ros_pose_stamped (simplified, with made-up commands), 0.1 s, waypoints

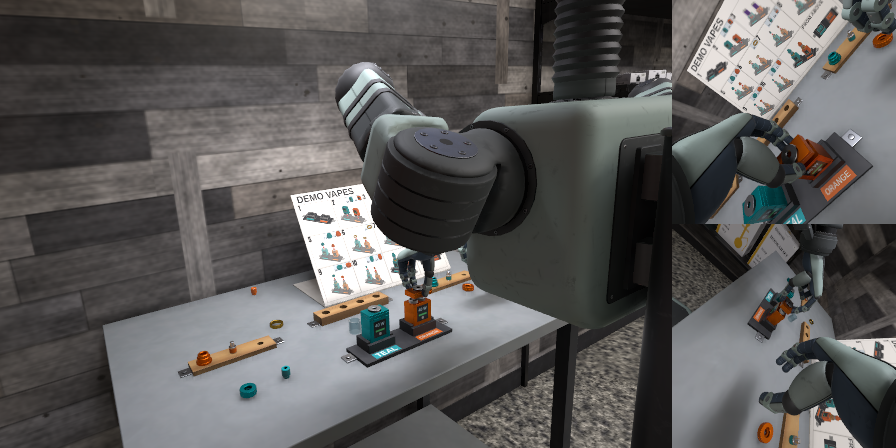R 413 -248 114, 0 0 -100, 26 96 0, 40, tips 13 13 105, 20 66 106, 5 66 106, -8 34 55. L 403 -50 99, 0 0 -100, -100 -1 0, 25, tips 13 -20 104, 20 -57 105, 6 -58 105, -9 -36 47. Base. Camera -240 497 451, 85 -48 -24, -50 -86 -7
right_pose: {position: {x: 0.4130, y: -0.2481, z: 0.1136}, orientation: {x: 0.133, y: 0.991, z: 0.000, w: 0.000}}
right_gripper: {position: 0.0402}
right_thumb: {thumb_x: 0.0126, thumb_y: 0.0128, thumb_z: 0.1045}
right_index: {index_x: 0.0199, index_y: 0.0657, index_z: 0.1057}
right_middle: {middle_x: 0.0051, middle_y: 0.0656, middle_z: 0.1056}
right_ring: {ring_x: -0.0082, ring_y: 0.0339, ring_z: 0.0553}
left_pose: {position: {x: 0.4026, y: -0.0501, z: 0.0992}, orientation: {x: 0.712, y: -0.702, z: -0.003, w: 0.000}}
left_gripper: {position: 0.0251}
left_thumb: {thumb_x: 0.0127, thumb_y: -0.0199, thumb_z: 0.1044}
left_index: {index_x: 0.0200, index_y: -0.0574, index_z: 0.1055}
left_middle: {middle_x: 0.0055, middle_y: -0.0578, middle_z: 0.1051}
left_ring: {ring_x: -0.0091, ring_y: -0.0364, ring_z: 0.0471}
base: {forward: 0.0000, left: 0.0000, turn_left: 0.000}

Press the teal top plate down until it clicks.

right_pose: {position: {x: 0.4122, y: -0.2485, z: 0.1130}, orientation: {x: 0.137, y: 0.991, z: 0.000, w: 0.001}}
right_gripper: {position: 0.0401}
right_thumb: {thumb_x: 0.0129, thumb_y: 0.0128, thumb_z: 0.1045}
right_index: {index_x: 0.0199, index_y: 0.0665, index_z: 0.1058}
right_middle: {middle_x: 0.0052, middle_y: 0.0655, middle_z: 0.1050}
right_ring: {ring_x: -0.0082, ring_y: 0.0339, ring_z: 0.0554}
left_pose: {position: {x: 0.4025, y: -0.0508, z: 0.0996}, orientation: {x: 0.711, y: -0.703, z: -0.003, w: 0.000}}
left_gripper: {position: 0.0106}
left_thumb: {thumb_x: 0.0135, thumb_y: -0.0343, thumb_z: 0.1012}
left_index: {index_x: 0.0190, index_y: -0.0494, index_z: 0.1036}
left_middle: {middle_x: 0.0052, middle_y: -0.0521, middle_z: 0.1030}
left_ring: {ring_x: -0.0091, ring_y: -0.0365, ring_z: 0.0472}
base: {forward: 0.0001, left: 0.0000, turn_left: 0.000}
